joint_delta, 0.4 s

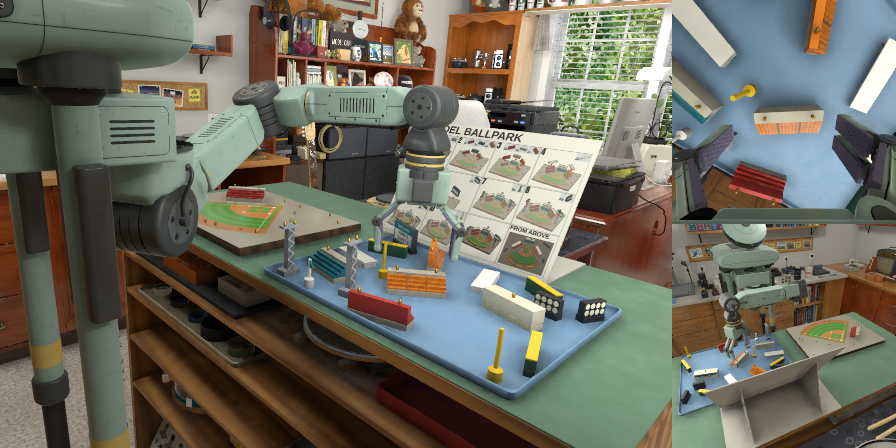R joints -32 112 78 111 65 93 -120, 604 -205 72, 0 1 -100, 61 -79 -1, 116. Torso joints 607. Base. Camera -66 -699 349, 67 69 -27, 73 -68 5

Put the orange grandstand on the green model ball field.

R517462500508534505450500
